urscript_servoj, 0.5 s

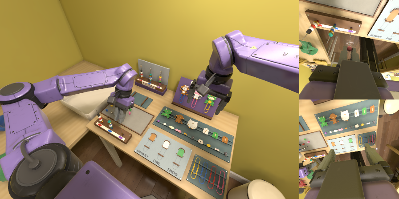R joints 134 1 57 77 113 93 -151, 488 39 286, 0 0 -100, 0 -100 0, 94. L joints 88 82 90 120 54 136 171, 333 340 150, -42 -1 -91, 2 -100 0, 15. Torso joints 770. Base. Camera 117 42 653, 57 36 -74, 53 -85 0
servoj([2.3389, 0.0256, 1.0021, 1.3520, 1.9765, 1.6201, -2.6337]) # right
rq_move(0) # right
servoj([1.5391, 1.4237, 1.5627, 2.1017, 0.9367, 2.3805, 2.9839]) # left
rq_move(214) # left
set_torso([0.770])
set_base([0.000, 0.000, 0.0000])

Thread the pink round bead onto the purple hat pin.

servoj([1.5346, 1.4633, 1.5597, 2.1494, 0.9457, 2.3662, 3.0012]) # left
rq_move(227) # left
set_base([0.000, 0.000, 0.0002])
